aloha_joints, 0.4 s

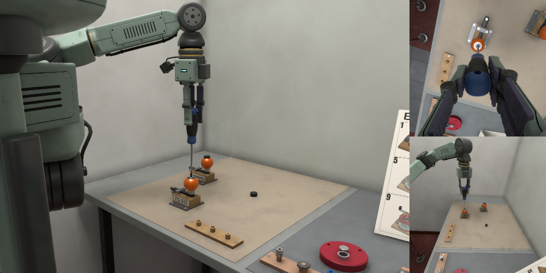R joints -59 115 70 99 61 104 -147, 673 20 249, 0 0 -100, 99 15 0, 29. Torso joints 587. Camera -93 -492 409, 83 51 -22, 52 -85 0
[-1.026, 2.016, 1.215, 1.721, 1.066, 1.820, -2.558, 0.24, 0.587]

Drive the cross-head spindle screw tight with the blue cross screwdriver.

[-0.996, 1.922, 1.150, 1.732, 1.128, 1.901, -1.757, 0.17, 0.587]
